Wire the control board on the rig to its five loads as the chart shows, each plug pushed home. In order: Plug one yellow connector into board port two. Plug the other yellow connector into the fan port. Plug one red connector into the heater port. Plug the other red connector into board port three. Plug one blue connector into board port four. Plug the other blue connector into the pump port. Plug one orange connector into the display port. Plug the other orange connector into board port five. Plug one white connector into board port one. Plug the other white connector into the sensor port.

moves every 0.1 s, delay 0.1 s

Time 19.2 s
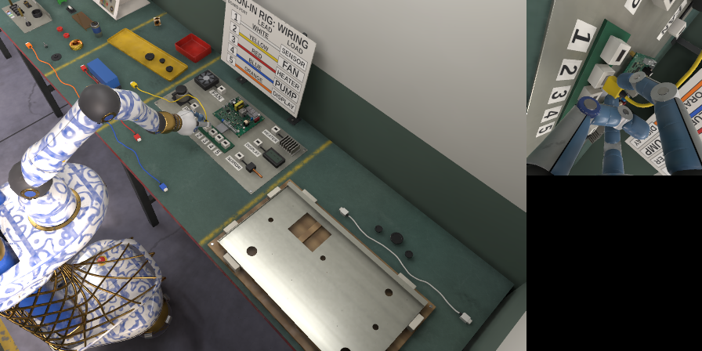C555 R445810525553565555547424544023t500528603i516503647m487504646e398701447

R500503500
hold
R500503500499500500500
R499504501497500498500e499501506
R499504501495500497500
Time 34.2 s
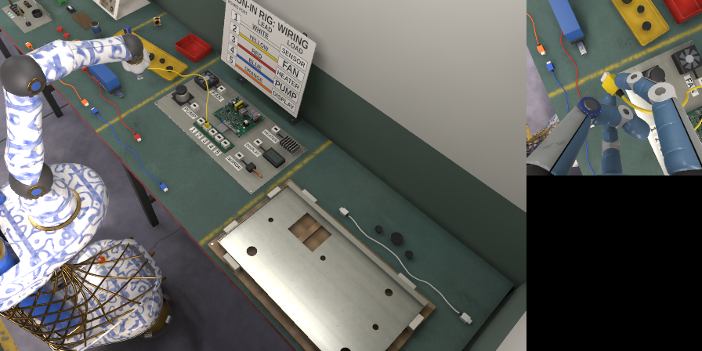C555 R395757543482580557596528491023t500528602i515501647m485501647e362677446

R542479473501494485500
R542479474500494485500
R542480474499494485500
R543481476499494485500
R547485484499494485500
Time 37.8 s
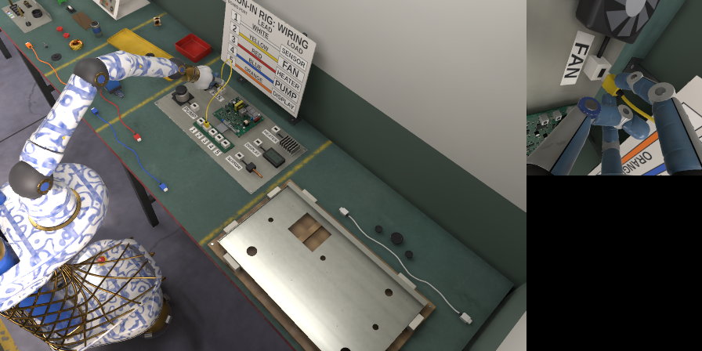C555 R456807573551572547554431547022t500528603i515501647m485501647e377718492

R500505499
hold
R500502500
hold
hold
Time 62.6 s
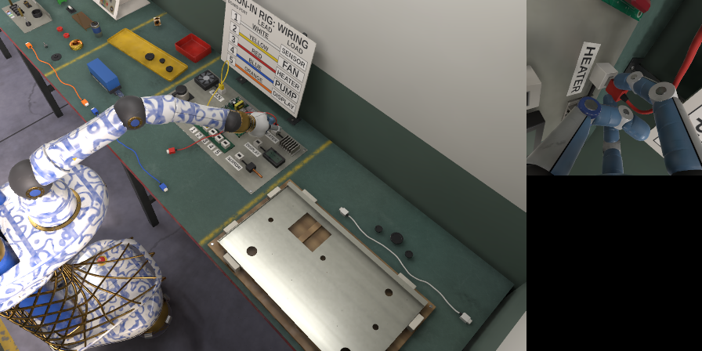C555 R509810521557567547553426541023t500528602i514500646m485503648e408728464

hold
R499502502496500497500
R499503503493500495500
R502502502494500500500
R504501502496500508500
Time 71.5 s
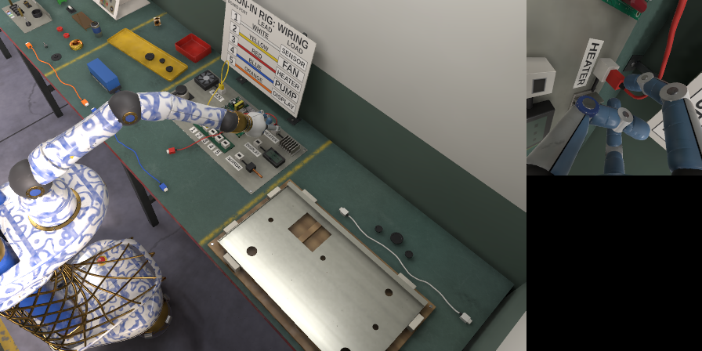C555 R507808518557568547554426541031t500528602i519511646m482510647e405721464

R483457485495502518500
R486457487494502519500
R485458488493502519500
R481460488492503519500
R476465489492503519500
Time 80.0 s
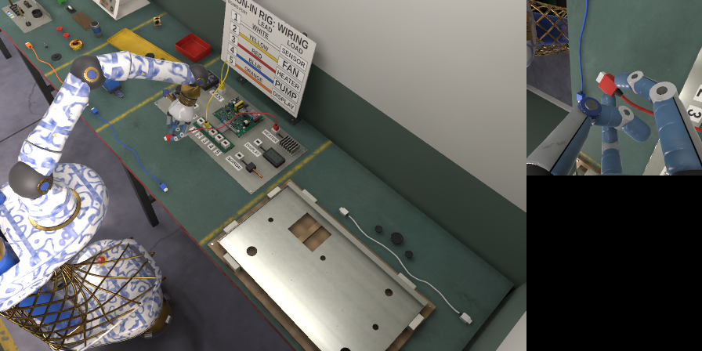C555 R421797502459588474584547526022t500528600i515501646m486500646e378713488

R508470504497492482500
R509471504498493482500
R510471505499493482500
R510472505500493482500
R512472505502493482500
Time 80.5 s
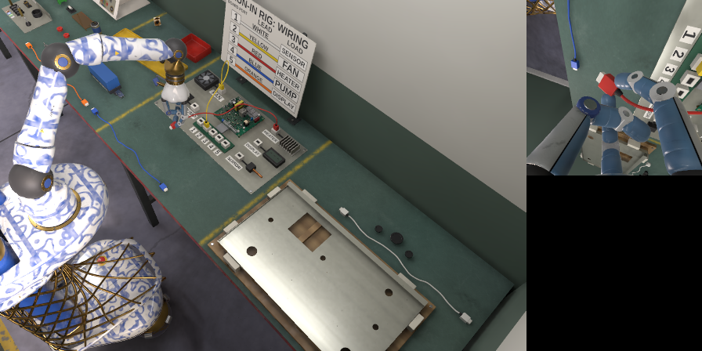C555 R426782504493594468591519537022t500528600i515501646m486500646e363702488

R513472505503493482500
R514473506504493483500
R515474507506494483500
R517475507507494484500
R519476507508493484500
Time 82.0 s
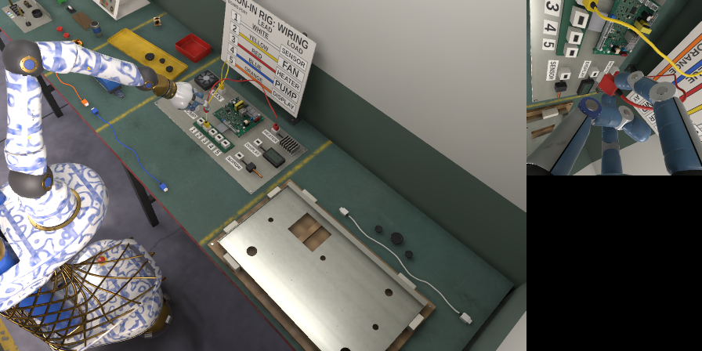C555 R450779516560575529557435550022t500528600i515501646m486500646e353683468

R502525500513490495500e552503463
R501528502514489496500
R500534503514489497500
R500539502512491498500
R500537501508494500500
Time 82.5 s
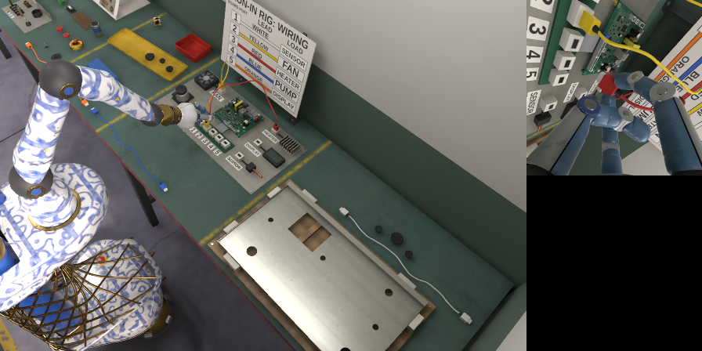C555 R451791517560561552544421543022t500528600i515501646m486500646e378686453

R501529501
R501517500501499500500
R500508499
hold
hold
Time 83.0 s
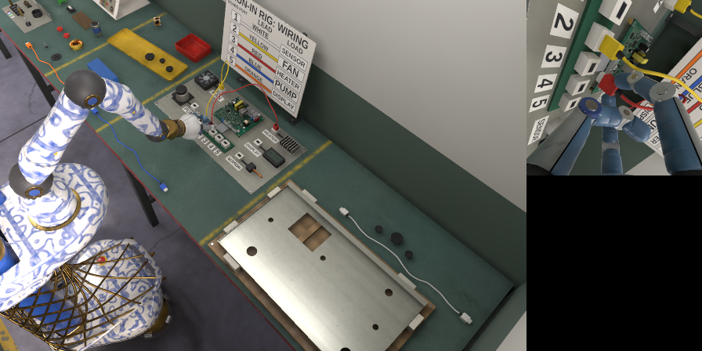C555 R451804518557557559541418540022t500528600i515501646m486500646e390695454

hold
R501504501
R501508502
R501509501
R500507500
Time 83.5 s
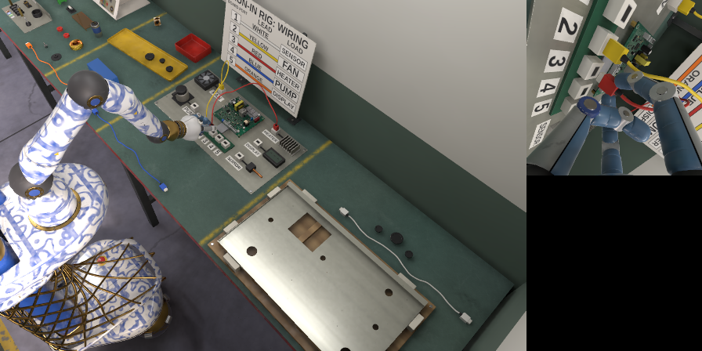C555 R451806518557558559541418540022t500528600i515501646m486500646e391696455

R500506500
R500505500
R500503500
hold
hold
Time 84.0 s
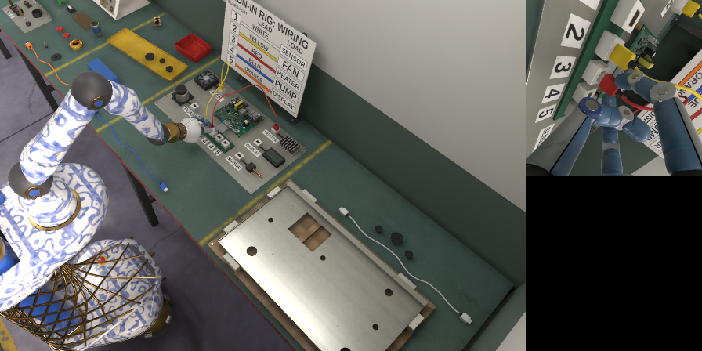C555 R452808518557557559541418540022t500528600i515501646m486500646e392698456

hold
hold
hold
R501503499504500504500
R502504498506500507500
R503504499500500508500
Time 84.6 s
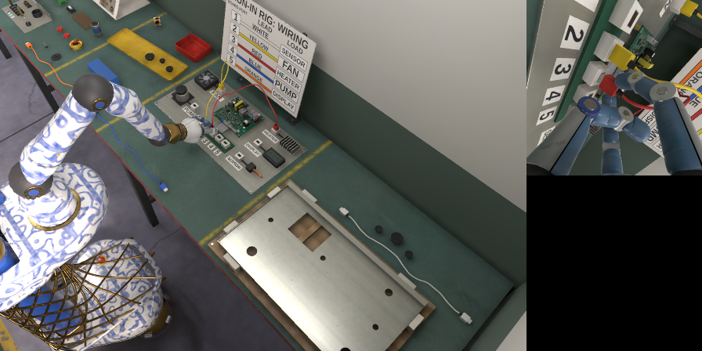C555 R452808518555557561544418537022t500528601i515502646m486501646e393699455

R502503503492499506500
R500502504490499501500
R498503503491500496500
R497504502496500492500
R496505500502500489500
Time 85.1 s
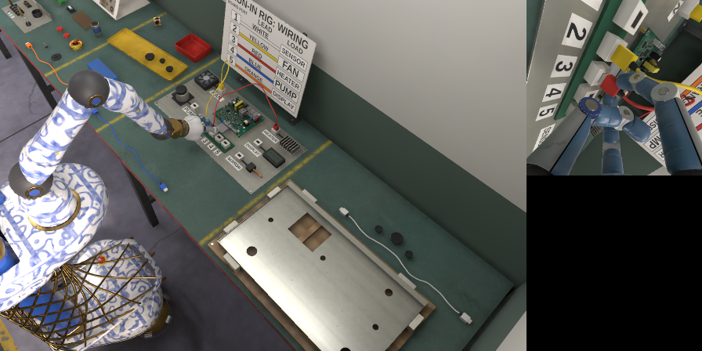C555 R452809519554564555544423545023t500528600i515503647m486502646e391697456

R497505497507500490500
R497506497509500494500
R500505497510500500500
R501504497508500505500
R503503499503500509500
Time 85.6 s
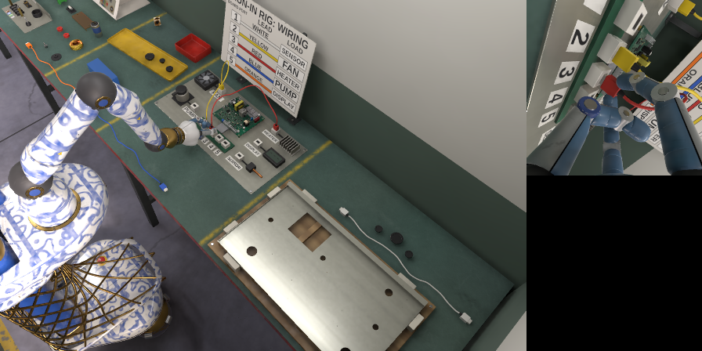C555 R451809517560550563536413534023t500528601i515503647m486502646e394701458

R504502502497499511500
R504502503492499510500
R503502504490499507500
R499503502494500499500
R497504500500500493500
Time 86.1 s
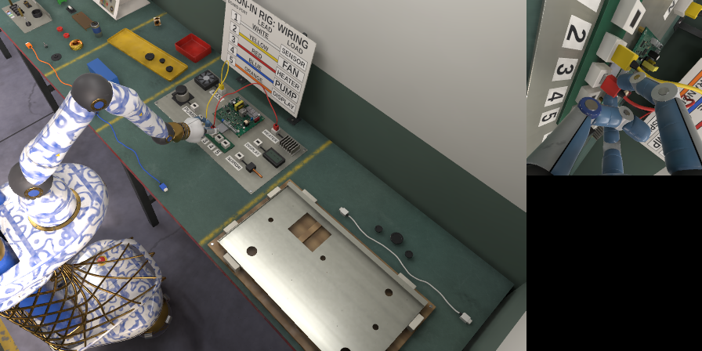C555 R452809518552562559547422541023t500528600i515503647m486502646e393698454

R497504500501500493500
R499504500
hold
hold
R501504498503500504500
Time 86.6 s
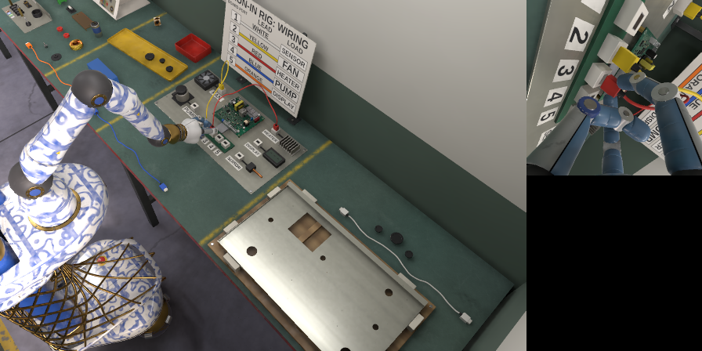C555 R452809518557557559541418540023t500528601i515504647m486502646e392699458

R501504498504500506500
R502504499499500507500
R501503502493500506500
R501503503491500503500
R500504503494500498500
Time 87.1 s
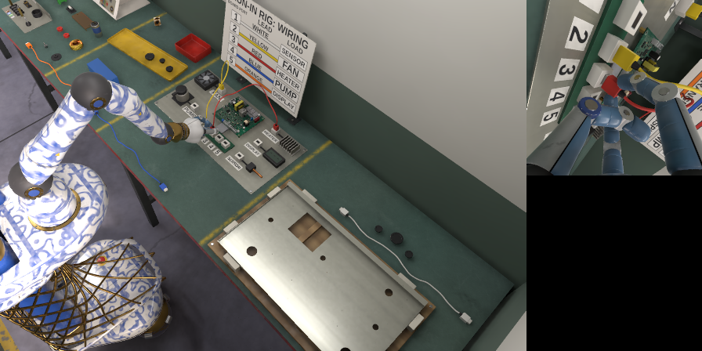C555 R452809518552563558547422542023t500528600i515504647m486503646e393698455

R498505501499500494500
R497506499503500491500
R497506498507500491500
R497506497509500493500
R499505497507500497500
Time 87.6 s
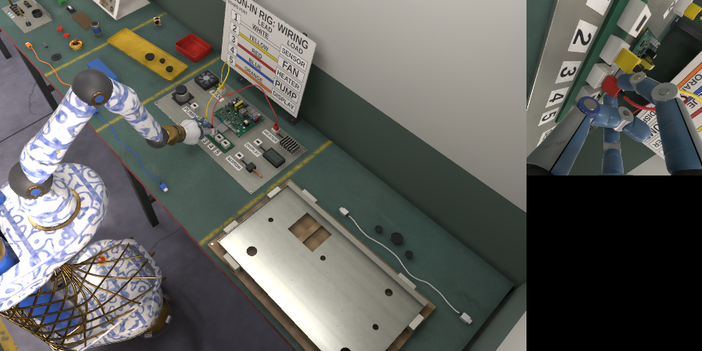C555 R451810518559553560537415538023t500528601i515504647m486503646e392700460

R500504499504500502500
R502503501499500506500
R503502502494500509500
R503502503491500509500
R503501503491500508500
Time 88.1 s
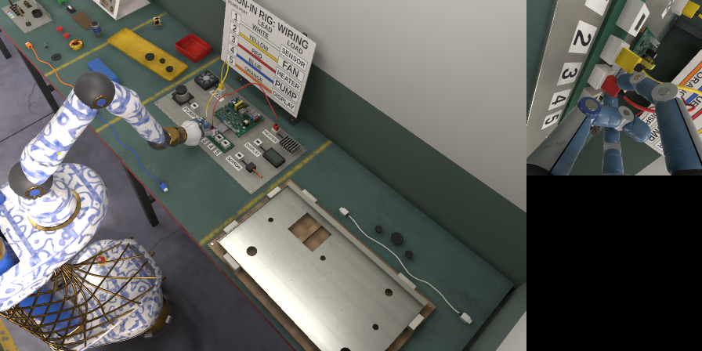C555 R451810518556557560543418538023t500528600i515504647m486503646e393700458

R502502502493500505500
R501503502496500501500
R499504500501500496500
R498505499505500493500
R498505498506500493500
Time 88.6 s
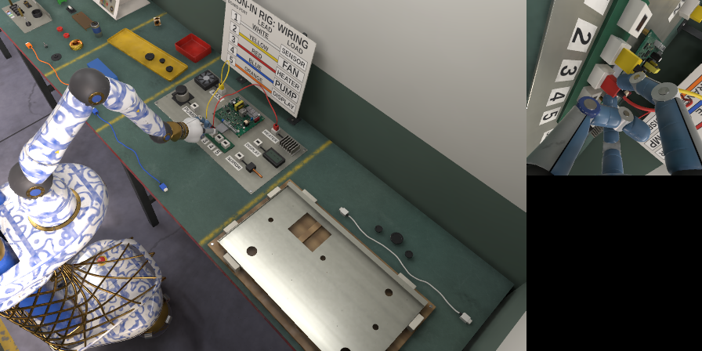C555 R452810518555561558543420543023t500528601i515503646m486502646e391698459

R498505498505500495500
R500504500501500500500
R501503501498500503500
R501502501498500503500
hold
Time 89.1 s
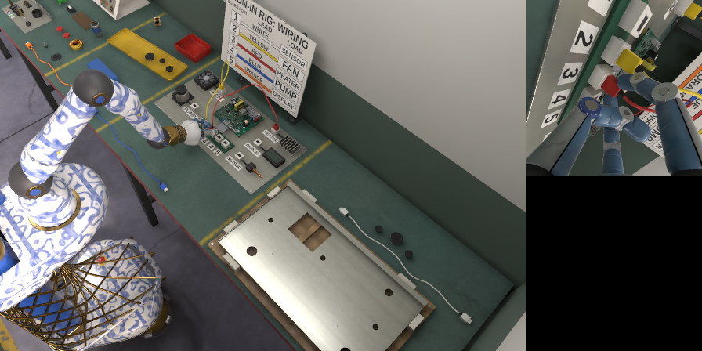C555 R451811518557556560540417539023t500528600i515504647m486502646e392700460

R500503500499500501500
hold
hold
R501500501
R501497501
hold
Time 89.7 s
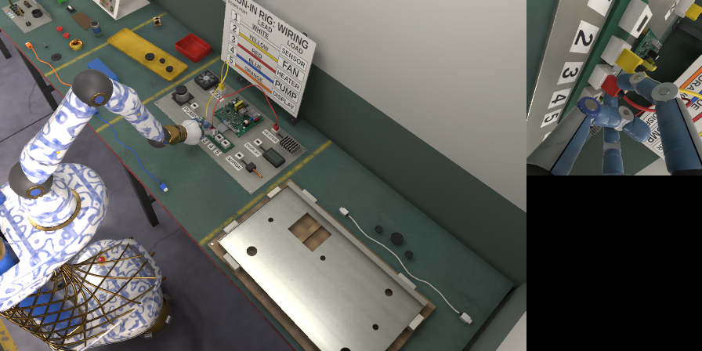C555 R451810518557557559541418540023t500528601i515503647m486502646e392699459

hold
hold
Rt500500501i503502500m492505500
Ri504503500m492505499
Rt500500502i505504500m492505499
Ri505503500m494504499
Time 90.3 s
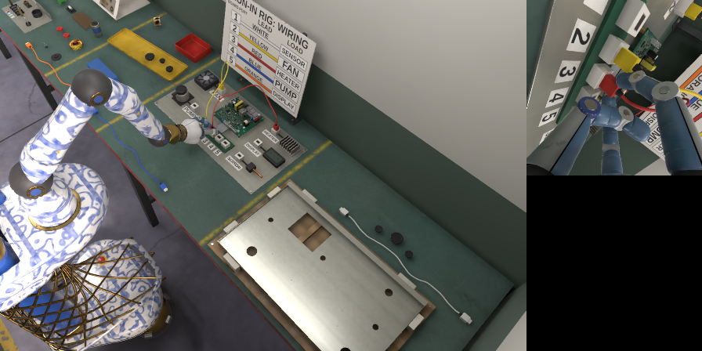C555 R451810518556558559541418540026t500528601i517502646m482503645e391699459

Rm500500501
Ri500499501m502498501
Ri498497502m503498501
Ri494494501m503498500
Ri493493500
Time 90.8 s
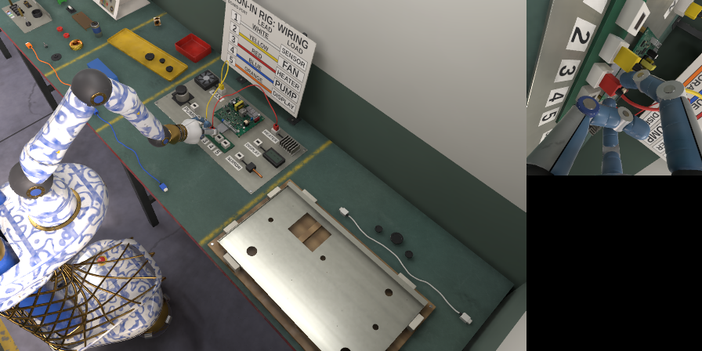C555 R452810518556557559541418540030t500529603i519505647m480504646e391699459

Ri494493499
Ri495494497
Ri497496496
R499500498i503500498
R495495493i508503499
R489489488499500500500i509505499
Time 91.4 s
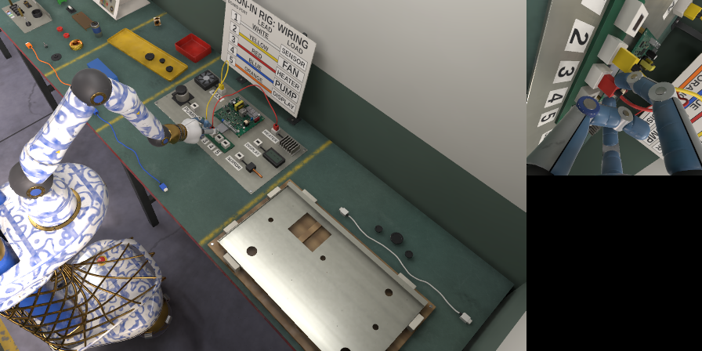C555 R451810518556557559541418540026t500528603i516501647m481503646e391699459

R485483485494499498500i504505499
R485480485488497495500i497504500m502503501
R487478488485496494500i494503501m503504501
R489478490483495494500i494502501m503504501
R491478492482495494500m502503500
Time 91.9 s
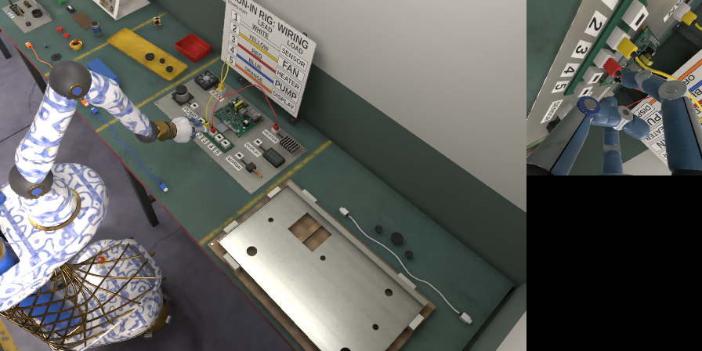C555 R445801511558562553535422552029t500528603i519507646m483505646e380689457

R492479493481495495500i498501500
R492479493481495495500
R491480492481494496500i499501500
R488482491481494497500
R486486489481494497500
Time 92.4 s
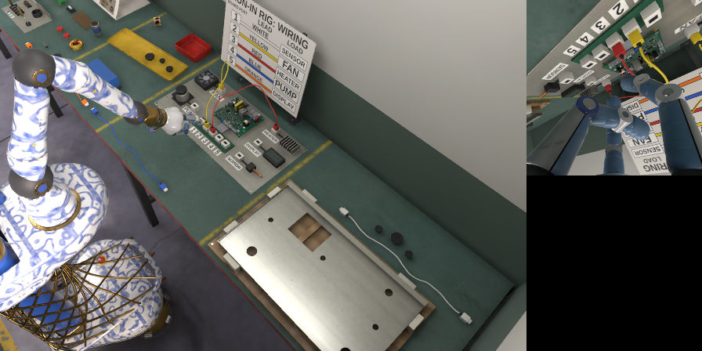C555 R440791506559571537522441578026t500528603i516509647m485508646e362680457

R484490488481494497500
R483493488481493498500
R483496487481493499500
R483498487481493499500
R483499487480493499500
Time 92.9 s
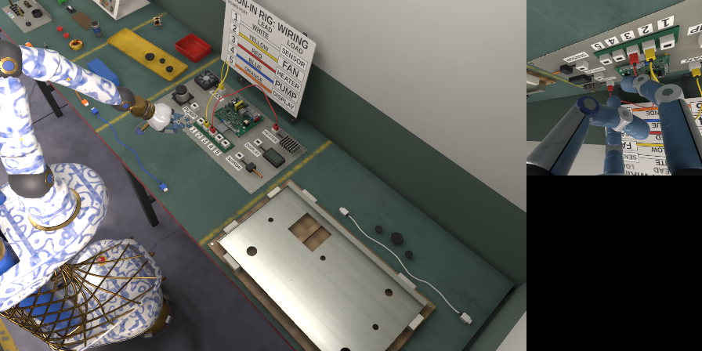C555 R431786499558579520509469595026t500529603i515509647m485508646e342679463

R482500487480493500500
R482501486481493501500
R482502486481493502500
R482502487481492502500
R482502487482492503500
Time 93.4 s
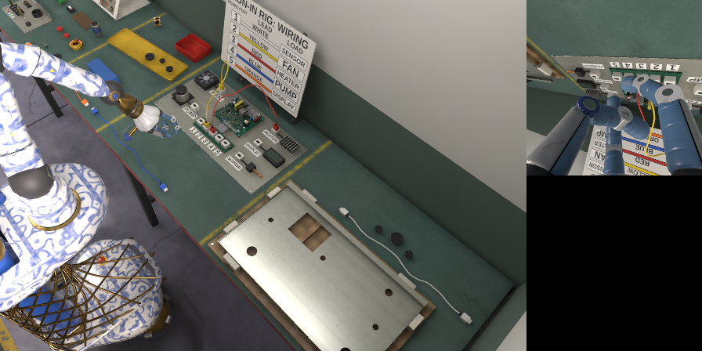C555 R422786491556583501495502600026t500528603i515509647m485508646e328682469

R482502486482492504500
R482502486482492505500
R483503487482492505500
R483504486482492505500
R484506485483492506500
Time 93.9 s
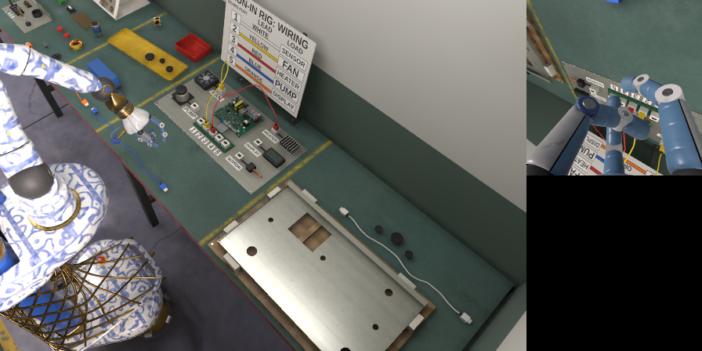C555 R413787484552584484481529594026t500528603i515509647m485508646e321685470

R485507485483492507500
R487510485483492508500
R490512485484492508500
R494515485485492509500
R499519486485493509500
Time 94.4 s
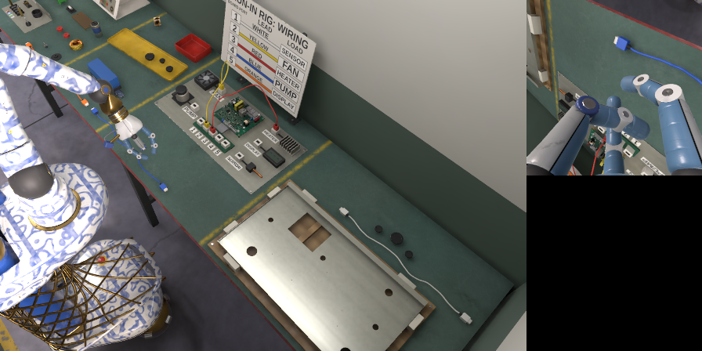C555 R405792475546581464461554574026t500529603i515509647m485508646e320687474

R505525486488494508500
R510530486492496506500
R510526488496498503500
R507518492
R503508496
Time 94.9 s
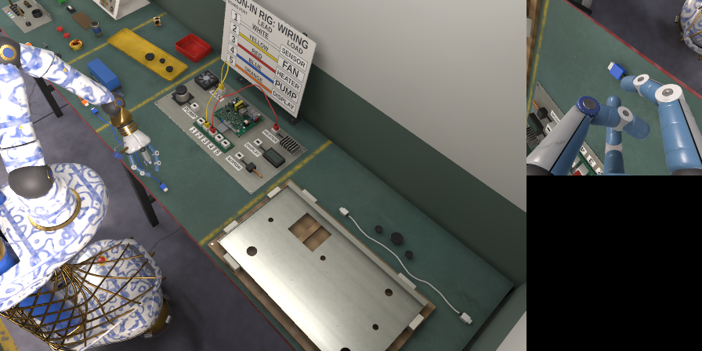C555 R407805467540579453448562559026t500528603i515509647m485508646e329695486

hold
R500500500
hold
Ri503502500m497502500
hold
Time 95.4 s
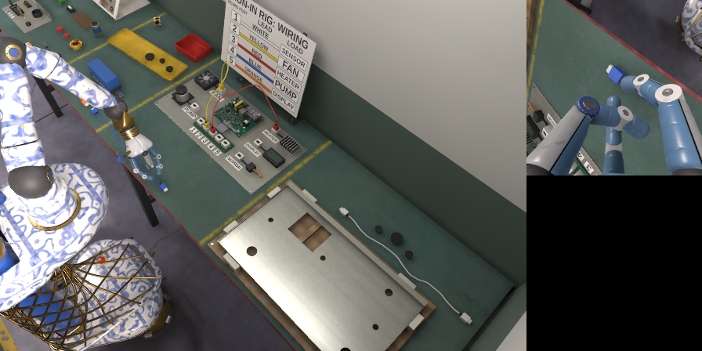C555 R408807466540579453448562559026t500528603i515509647m485508646e330696487

hold
hold
hold
hold
hold
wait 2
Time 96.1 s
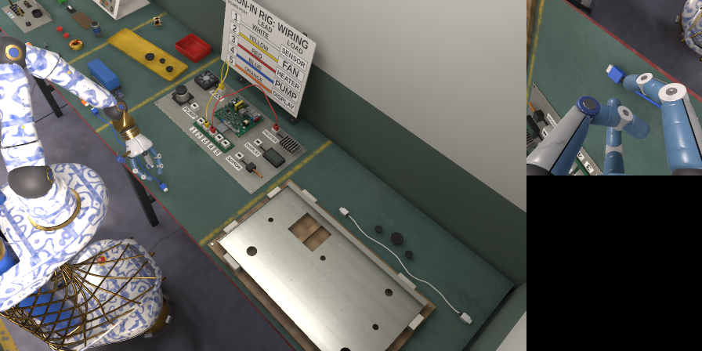C555 R408807466540579453448562559031t500528603i518511647m482510646e330696487

hold
R506510493500499499500
R511519488499499499500
R510519488499499499500
R506514493
R503509496
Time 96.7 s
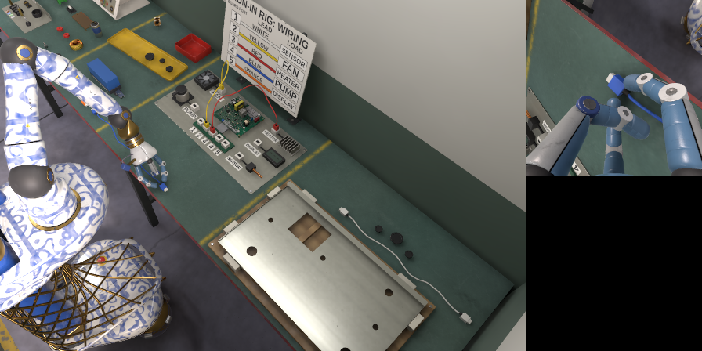C555 R412814462542578453448563558031t500528603i518511647m482510646e334701492

R502505498
R501502499
hold
hold
hold
Ri492495500m509495501
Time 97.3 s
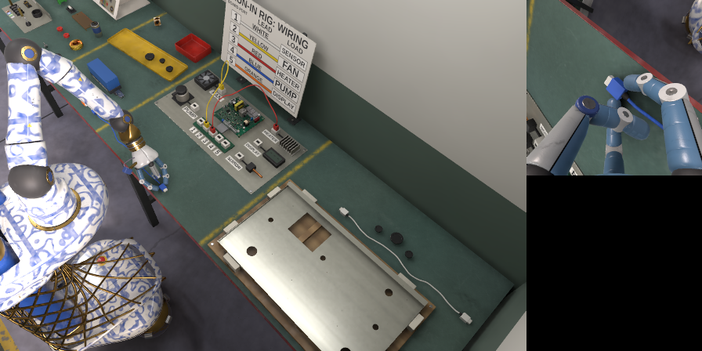C555 R412816461542578453448563558031t500528603i518511647m482510646e336703494

Ri489493499m510494500
Ri489493498m511494498
Ri486493496m515494495
Ri484495494m517495494
hold
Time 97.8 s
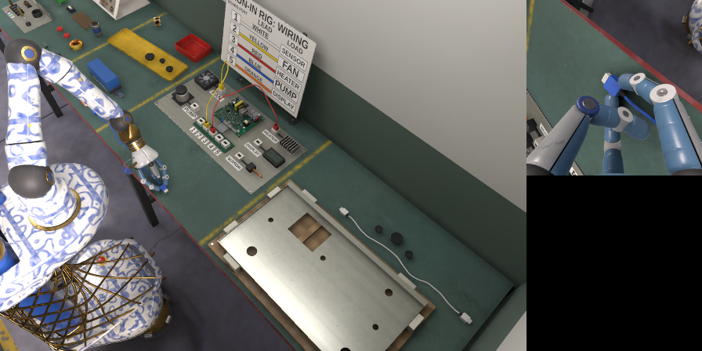C555 R412816461542578453448563558024t500529603i515505649m485505649e336703494

Rm516498494
Ri484498494
hold
hold
Ri485496492m515496492
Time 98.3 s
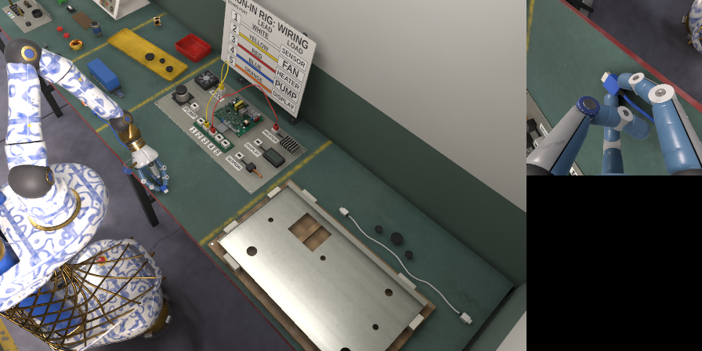C555 R412816461542578453448563558024t500528603i515505649m485504649e336703494

Ri484495492
hold
Ri484497493m515498493
Ri484498493m515499494
hold
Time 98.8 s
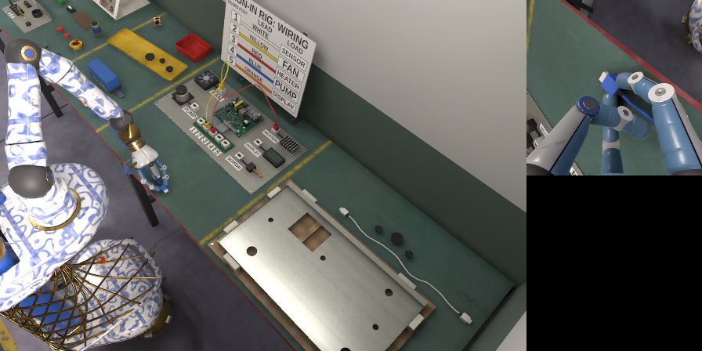C555 R412816461542578453448563558023t500528603i515503648m485502648e336703494

hold
hold
hold
Ri484497492m517497492
Ri483496491m517497491
hold
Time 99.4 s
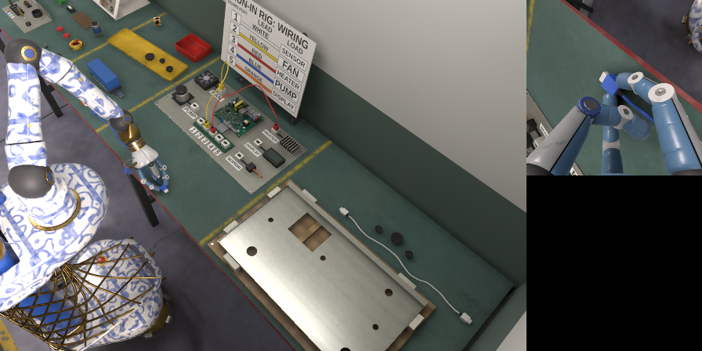C555 R412816461542578453448563558023t500528603i515502648m485502648e336703494

hold
Ri483498492
hold
hold
hold
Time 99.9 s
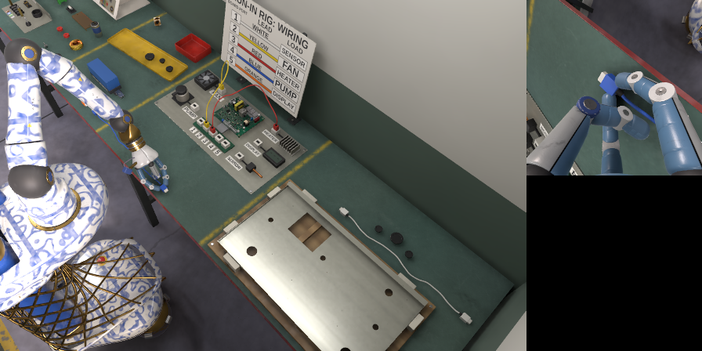C555 R412816461542578453448563558023t500528603i515501647m486501647e336703494

hold
hold
R500491500
R500481500501501500500
R502474502505503497500e489482484
R505473504508505494500
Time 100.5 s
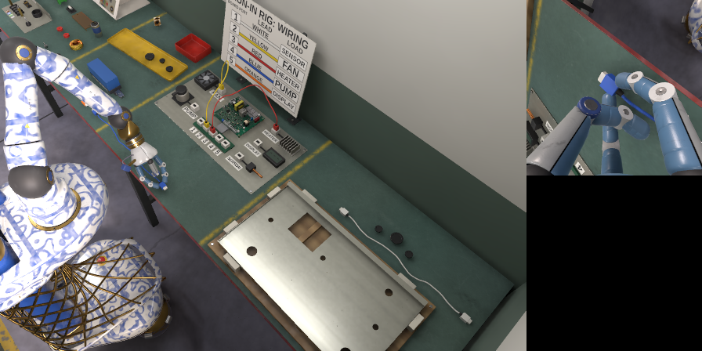C555 R412811462542578454449562559023t500528603i515501647m486501647e335700491

R506475506511506492500
R507479507514507491500
R508481508515508492500
R509481509515508492500
R509482509515508492500
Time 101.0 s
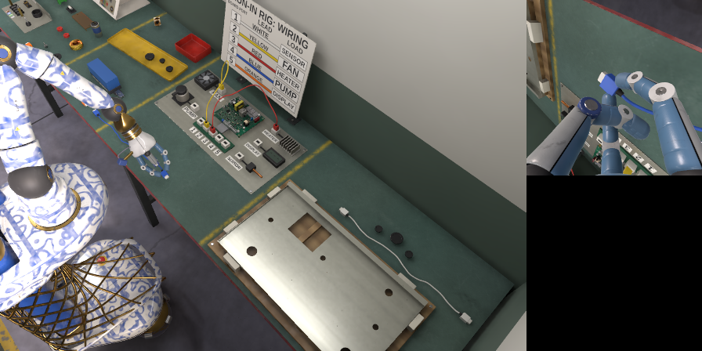C555 R416799466548582467465552578023t500528603i515501647m486501647e329691481

R509483509515508493500
R510484510515508494500
R512484511515508494500
R512486512516508494500
R512488513516508494500
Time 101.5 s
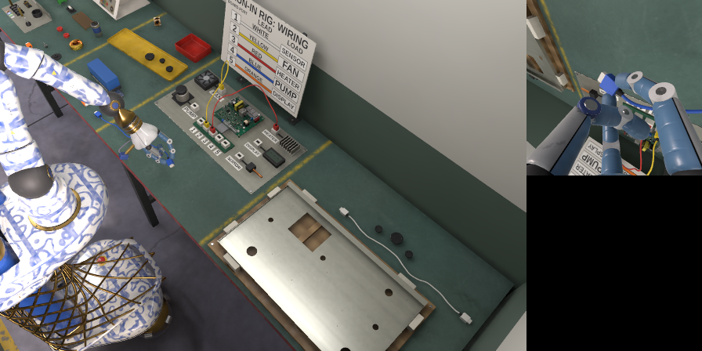C555 R422790472554583483483531594023t500528603i515501647m486501647e328685473

R513490514516507495500
R514491515517507496500
R515494514517507497500
R515495514517508497500
R515496516517507498500
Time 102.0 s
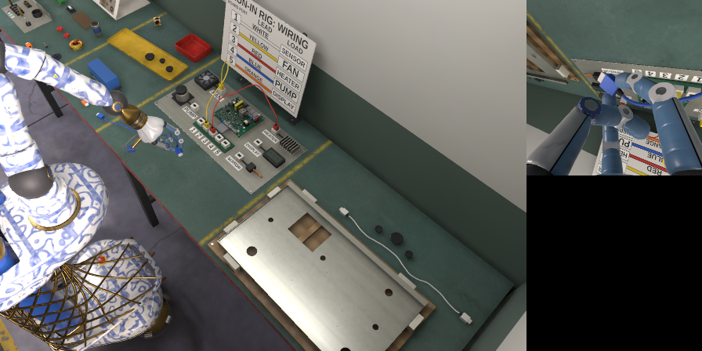C555 R429786480558581499498502600023t500528603i515501647m486501647e333681467

R514498516518507499500
R515499515518507499500
R515500515517507499500
R515500516517506500500
R514500515518506501500
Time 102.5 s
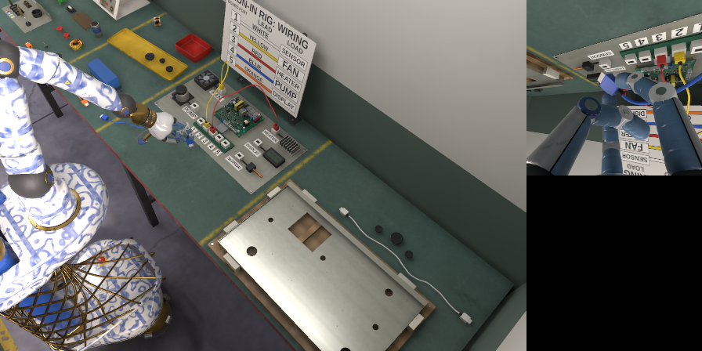C555 R437785489561578516512472595023t500528603i515501647m486501647e344678461

R515500515518506501500
R515500516518506501500
R514501516518505502500
R514502516518505503500
R514503516518505503500
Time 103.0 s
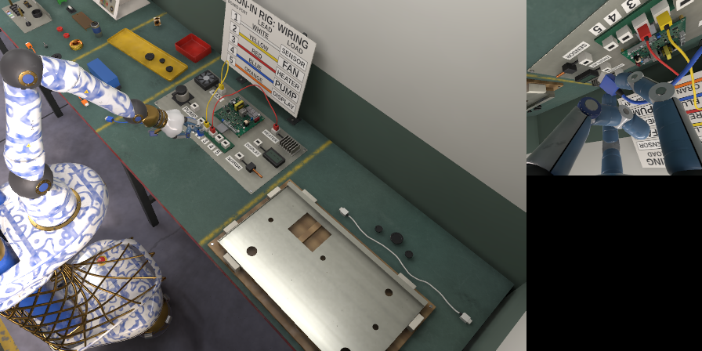C555 R444786496562572531522446582023t500528603i515501647m486501647e359678453

R514506516518505504500
R514508515518505505500
R513510514518504505500
R512513514518504505500
R511517512517504506500e536518490
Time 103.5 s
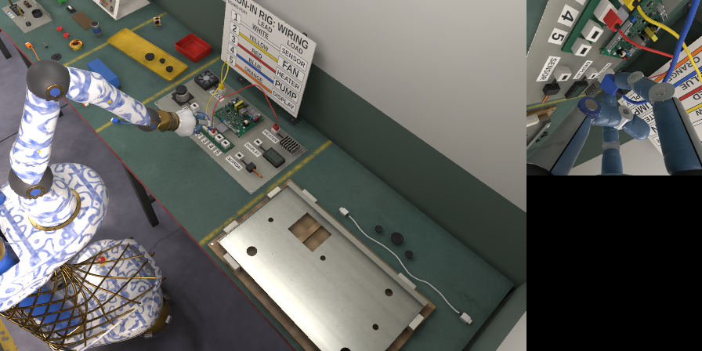C555 R453789505561563548535425556023t500528603i515501647m486501647e374682449

R509525511514503505500
R508532509510501503500
R505530508505500502500
R504521504
R501511501
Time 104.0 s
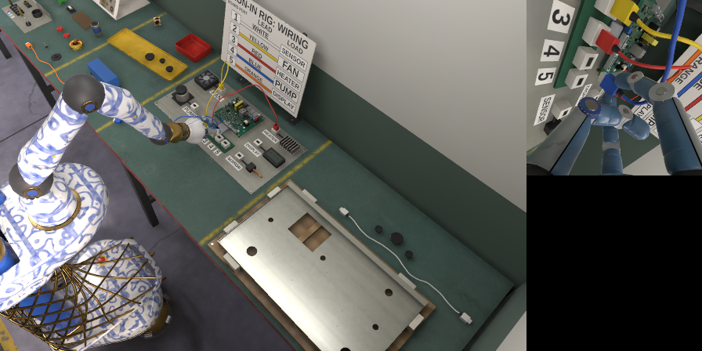C555 R457802511559558556543419540023t500528603i515501647m486501647e391693448

hold
R499501500
hold
hold
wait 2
R501504501
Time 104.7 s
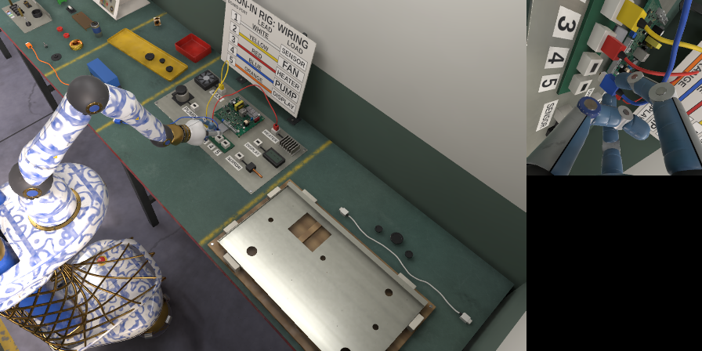C555 R457804511559558556542419540023t500528603i515501647m486501647e392695449

R502508501
R501509501501500499500
R500507500
R499506500500500500500
R500505500
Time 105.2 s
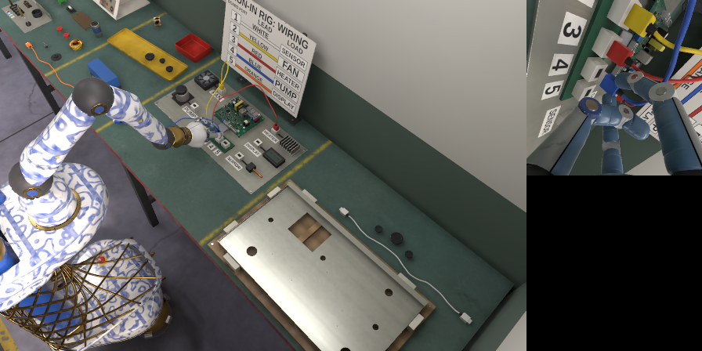C555 R457807511559557556542418539023t500528603i515501647m486501647e395698450

hold
hold
hold
R501503499504500504500
R502504498506500507500
